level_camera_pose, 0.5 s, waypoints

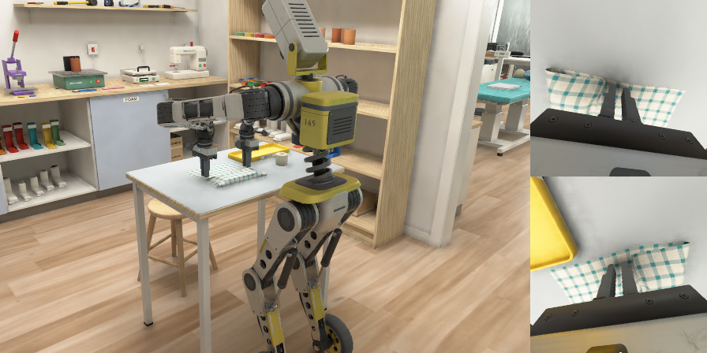R -65 625 1860, 0 100 0, 65 0 -76, 12. L -231 626 1725, 0 100 -1, -65 1 76, 12. Base. Camera 651, 1 34 94, 100 -3 0
R484656715500600500565500424012 L442656681500600499435501576012 B500500500

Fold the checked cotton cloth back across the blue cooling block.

R466652735500600500565500424041 L426652701500600500435500576041
